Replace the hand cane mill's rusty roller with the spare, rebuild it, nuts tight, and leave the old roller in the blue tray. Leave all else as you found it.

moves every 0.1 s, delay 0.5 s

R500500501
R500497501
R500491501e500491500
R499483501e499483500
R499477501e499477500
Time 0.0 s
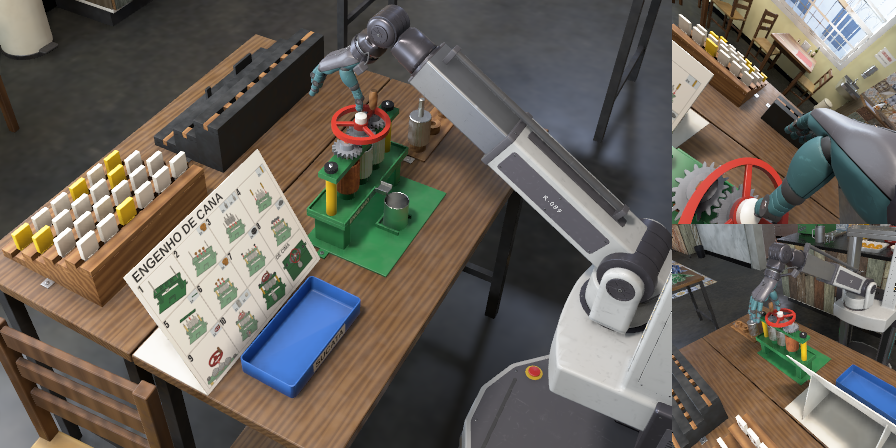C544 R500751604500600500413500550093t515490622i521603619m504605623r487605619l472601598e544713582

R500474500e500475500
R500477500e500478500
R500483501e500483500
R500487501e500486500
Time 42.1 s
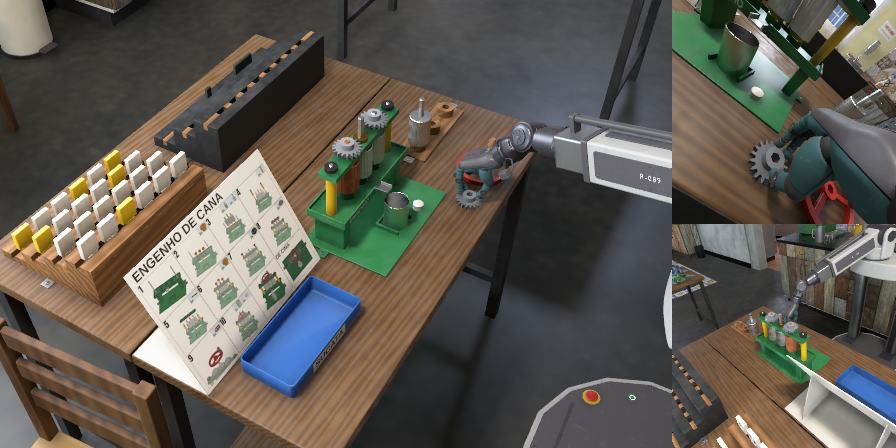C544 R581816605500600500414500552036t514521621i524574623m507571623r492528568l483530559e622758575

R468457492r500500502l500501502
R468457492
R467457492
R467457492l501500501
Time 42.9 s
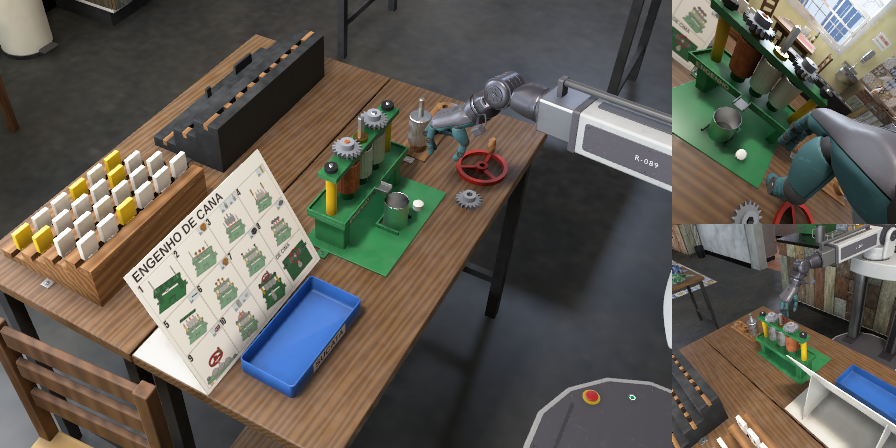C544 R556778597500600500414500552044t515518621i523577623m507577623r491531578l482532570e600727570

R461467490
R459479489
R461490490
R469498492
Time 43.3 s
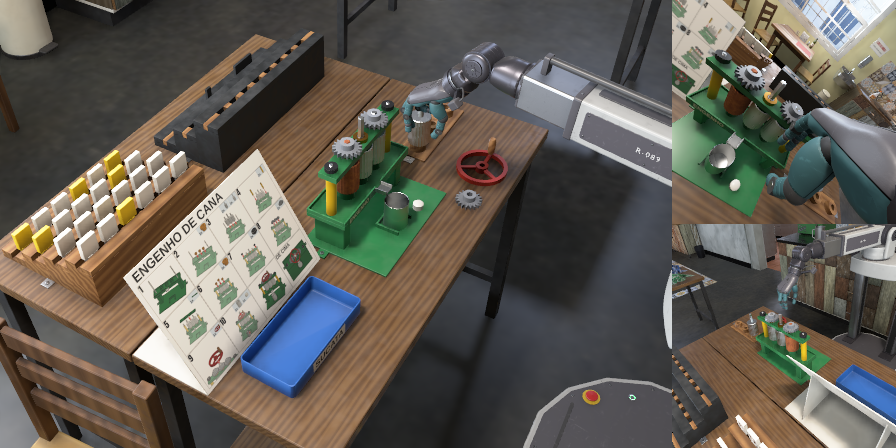C544 R542759593500600500414500552044t515518621i523577623m507577623r491531579l482532570e588711568

R475504494
R473510493
R469515492
R472515493
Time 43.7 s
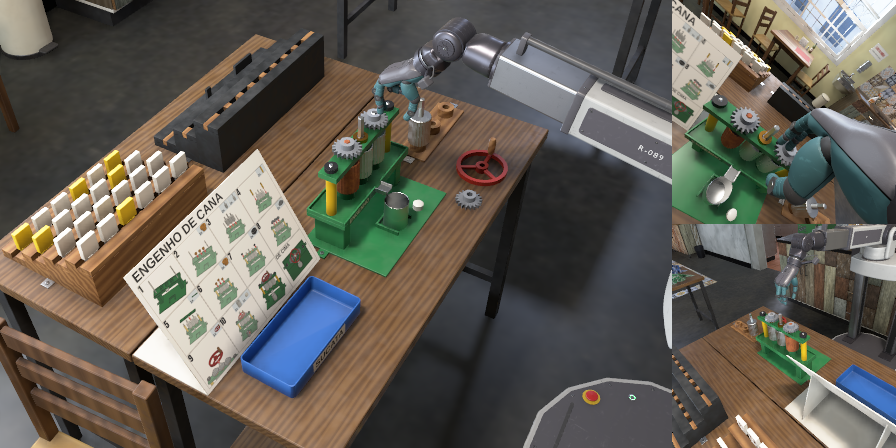C544 R527749589500600500414500552044t515518621i523577623m507577623r491531579l482532570e571702565

R479512495
R490507498
hold
R500500501
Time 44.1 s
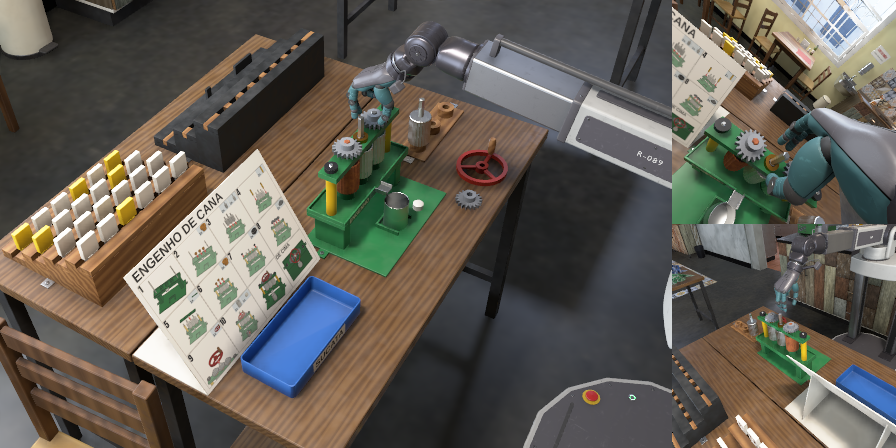C544 R512752585500600500414500552044t515518621i523577623m507577623r491531579l482532570e560705563

hold
hold
hold
R500508500
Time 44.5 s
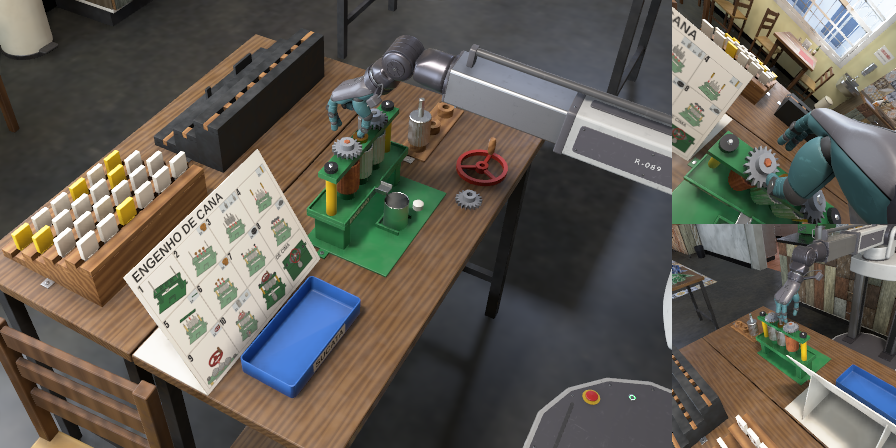C544 R506756584500600500414500552044t515518621i523577623m507577623r491531579l482532570e554708562

R500517499
R499518500
R500514501
R500508501
hold
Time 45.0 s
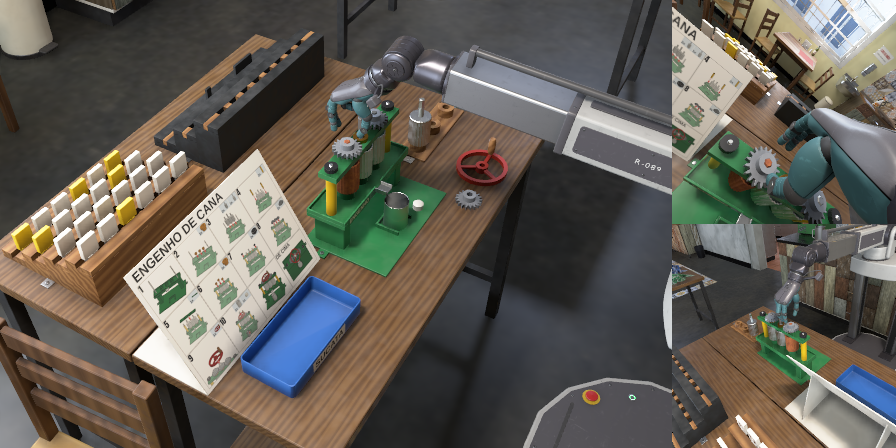C544 R506758583500600500414500552044t515518621i523577623m507577623r491531579l482532570e554709561

hold
Rt500501501i500497500m500499501
Rt500504501i500494500m500496501
Ri500493500m500495500
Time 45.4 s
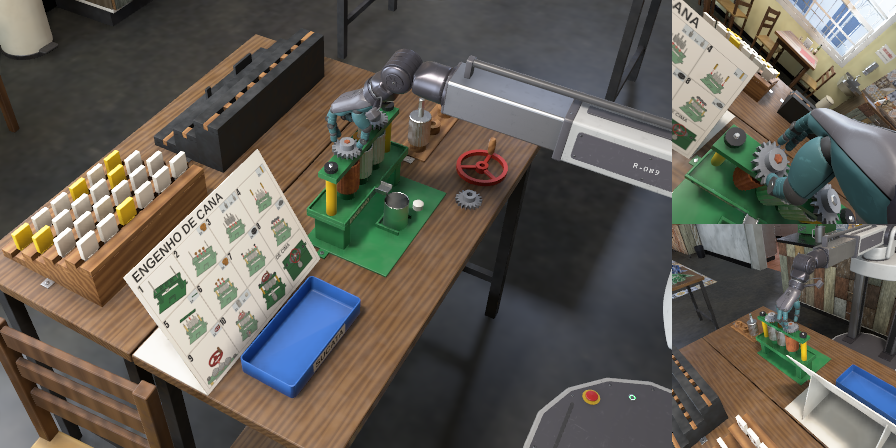C544 R506763583500600500414500552044t515518621i523577623m507577623r491531579l482532570e554715561

Rt500505500i500493500m500494500
Rt500505500i500493500m500494500
Rt500505500i500493500m500494500
Rt500505500i500498500m500494500
Rt500500499m500494500
Rm500494499
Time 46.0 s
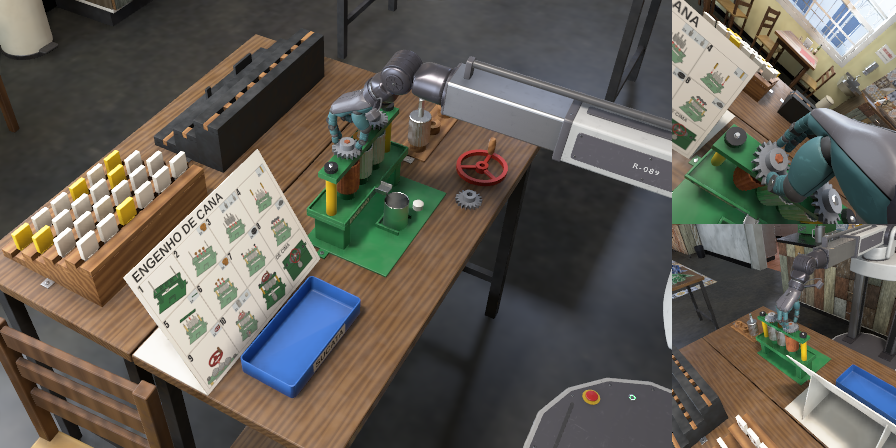C544 R506763583500600500414500552036t515521622i523571623m507573623r491531579l482532570e554715561

Rt501511497i499491499m500495498r500500498
Rt501520494i499487497m499493496r500499496l501499497
Rt502522494i499487497m499492496l502499496
Rr500499496
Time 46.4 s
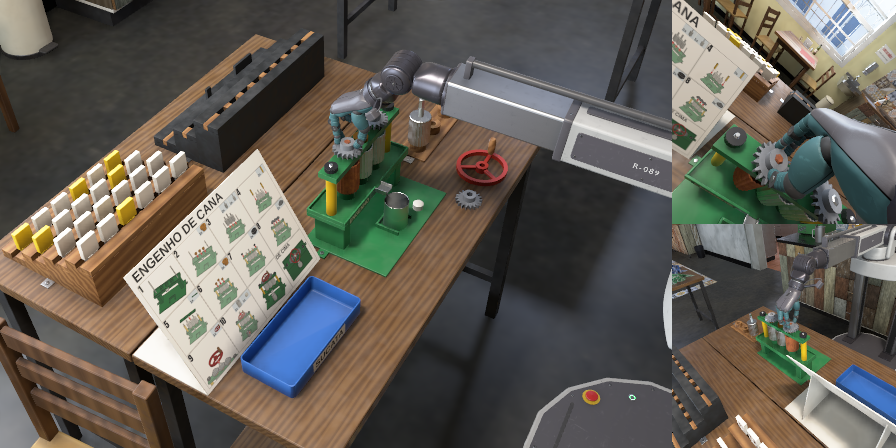C544 R506763583500600500414500552027t515525623i524567623m507566624r491531579l482532570e554715561

R501500501t502519494r500499496l502499496
Rm500491497r500499496l501499496
Rr500499496l501499496
Rt502521493i497488497m500489496r500499496l501499496
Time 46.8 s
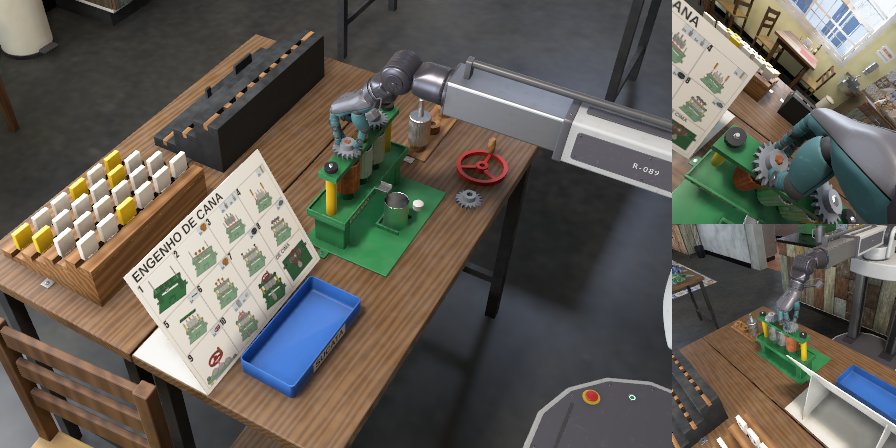C544 R506763583500600500414500552023t515526622i525564623m506565623r491531576l483531568e554715561

R500498501t502518494i497489497m500490496r500499496
R500491501t502520494i497488497r500499496l500500498
R500483501t502522492i497487497m499489495r500499496
R501480501t503525491i497485497m499488495r500499496l500501499
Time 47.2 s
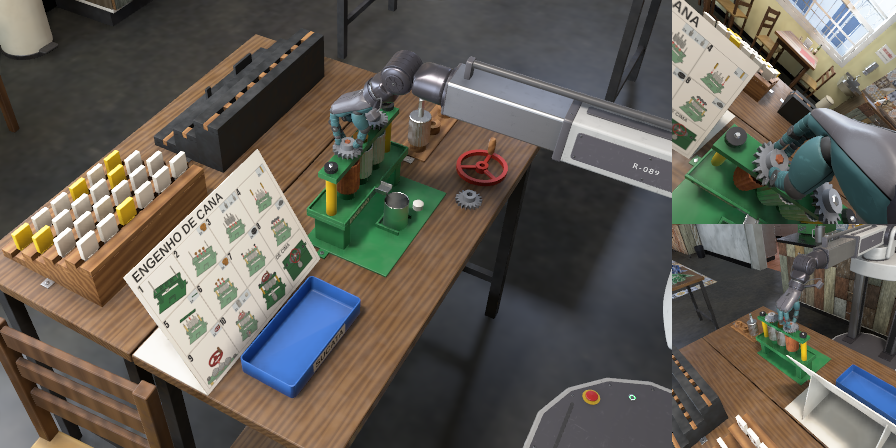C544 R506763583500600500414500552023t515527622i525564623m506565623r492529572l484530563e554715561

R501482501t503526490m499487494r500500496l500501499
R500487501i498484496
Ri498486496l500501499
hold
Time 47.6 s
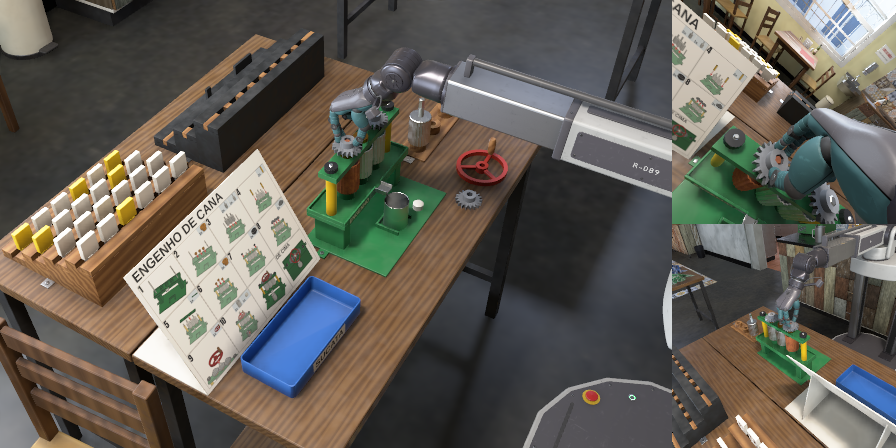C544 R506760583500600500414500552023t515527622i524565623m507565623r492528568l484530559e554712561

Rm500488495r500501497
hold
hold
R501496489
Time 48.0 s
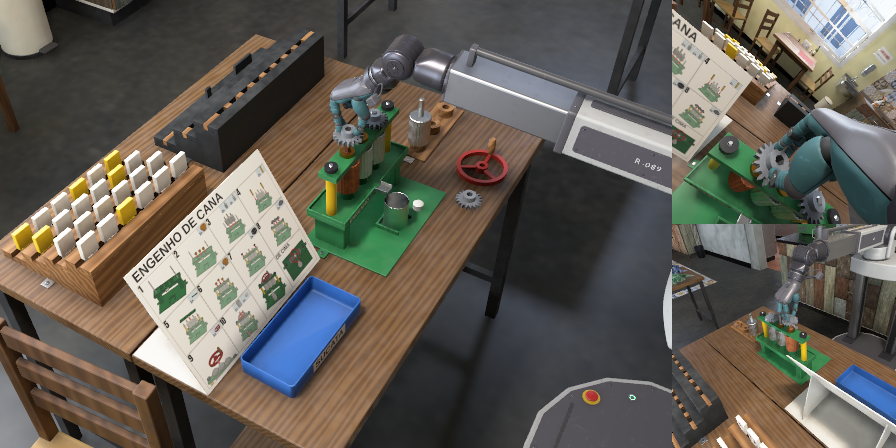C544 R506755583500600500414500552022t515526622i525563623m506564622r492528566l483531557e554707561

R502493477
R503490470
R503490468
R502494474
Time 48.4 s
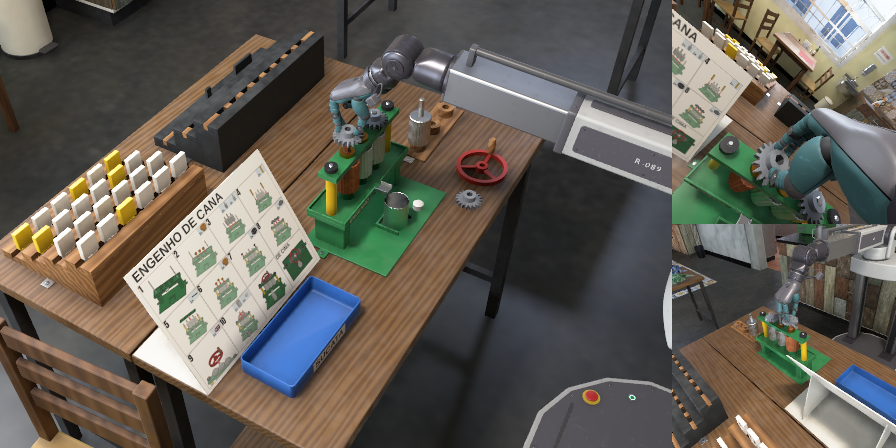C544 R506755583500600500414500552022t515527622i525564623m507564623r492529564l483531556e554707561

R501500480
R502507476
R503512470
R503514471
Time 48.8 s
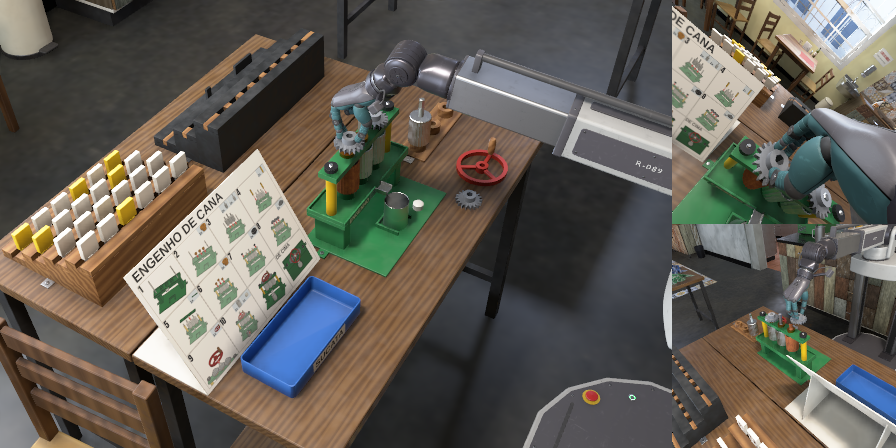C544 R507751569500600501414499552022t515527622i525564623m507564623r492529564l483531556e556705550

R502514476
R501517484
R501523490499499499500
R501534492
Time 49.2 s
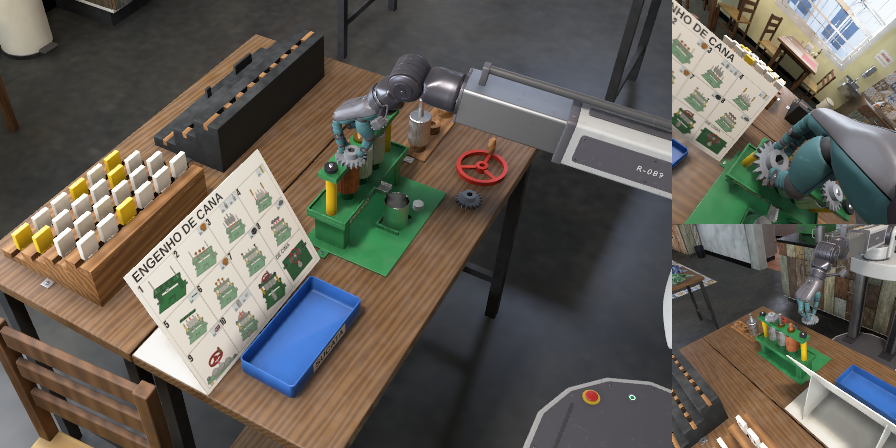C544 R508755558500600500414500552022t515527622i525564623m507564623r492529564l483531556e557707540

R501544490
R501550488t504526490i497485496
R501552488
R502552488
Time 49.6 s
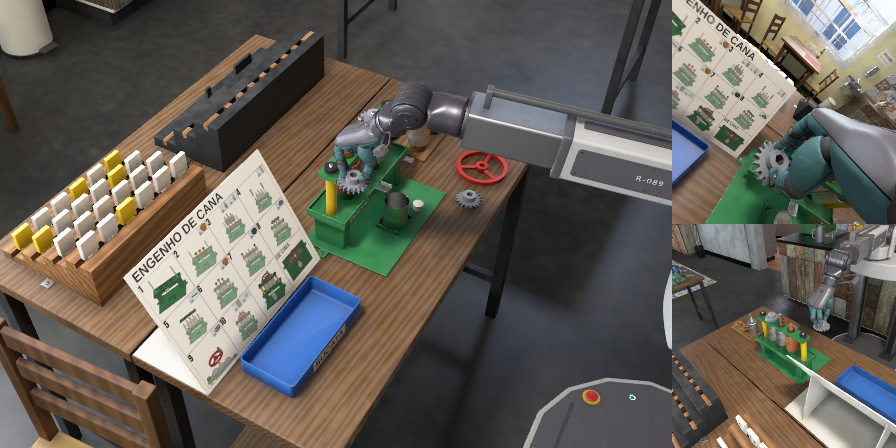C544 R508765551500600500414500551022t515527622i525564623m507564623r492529564l483531556e558714533

R502551488
R501550488
R501549489
R502540492
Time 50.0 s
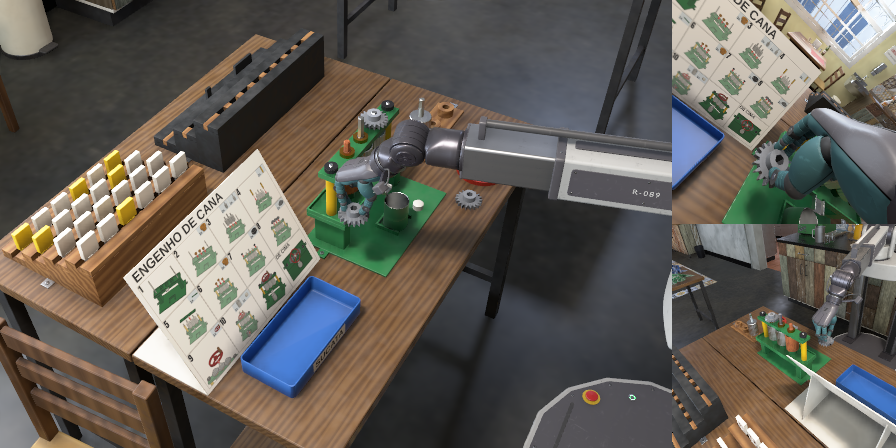C544 R509785546501600500414501551023t515527622i525564623m507564623r492529564l483531556e558732529

R501530494
R501520497
R500514499
R501512500
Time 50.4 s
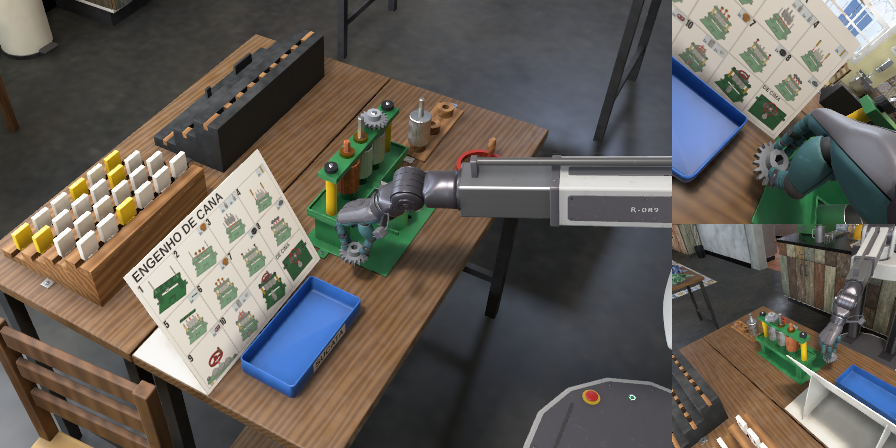C544 R509808540500600500414500551023t515527622i525564623m507564623r492529564l483531556e559752524

R500511501
R500506501
hold
hold
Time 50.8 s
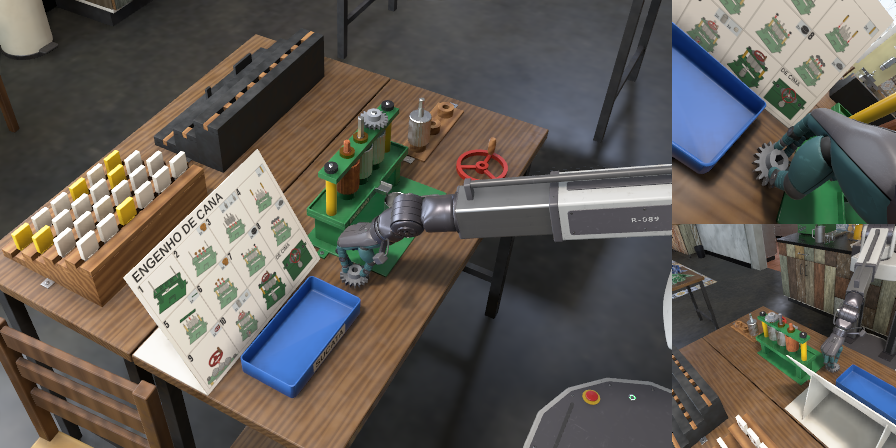C544 R509818538500600500414500551023t515527622i525564623m507564623r492529564l483531556e558761523

hold
Rt502514496i498492498m499494498r500500499
Rt500501500i500501500m500501500r500499500
R500500501t500499500r499500500
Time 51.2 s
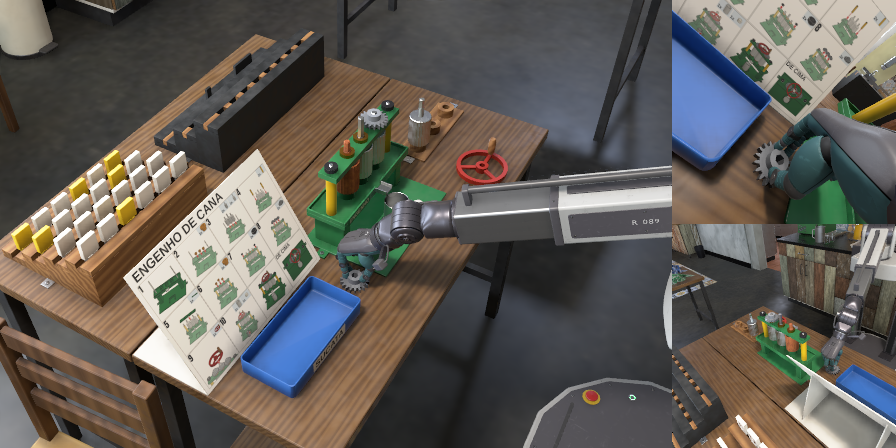C544 R509821538500600500414500551022t516527622i525564623m507564622r492529564l483531556e558763523

Rr500501500
Rt500499500i500501500m500500499r500501500
R500498502m500501500r500500499
R500489502t500496500i500505500m500505500r500499500
R500477502t500492499i499509500m500509500r500500505l500500502
R501464505t499492499i499510500m500510500r500499506l499500507
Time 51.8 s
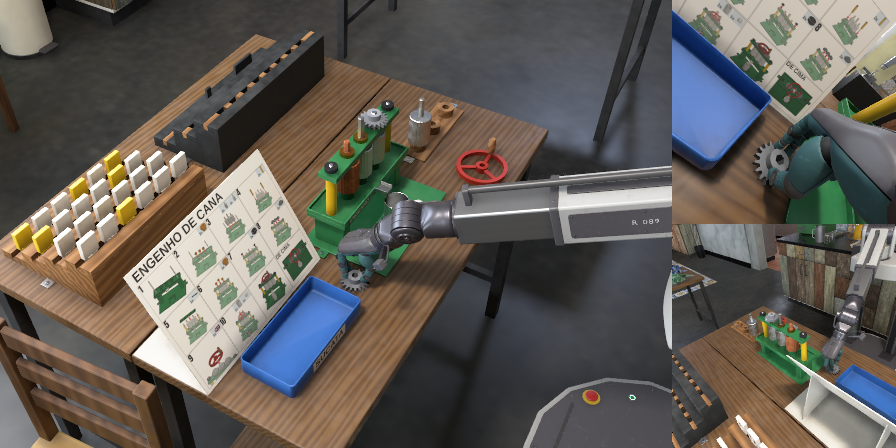C544 R509821538501600500414501551026t516525622i525565623m507566623r492529565l483531556e558763523

R501454509t499496500r499502509l499501511
R502449512t499500500r499502508l499501508
R502448514r500501504l500501504
R502449515r500501503l500501502
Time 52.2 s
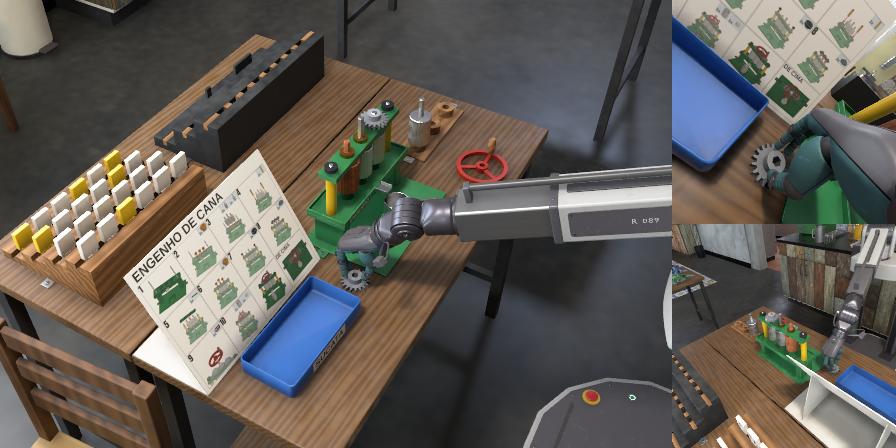C544 R509816539500600500414500551035t516521622i525570623m507571623r492528566l483531557e559759523

R502449515r500501502l500501504
R502448515
R502450515
R502457513
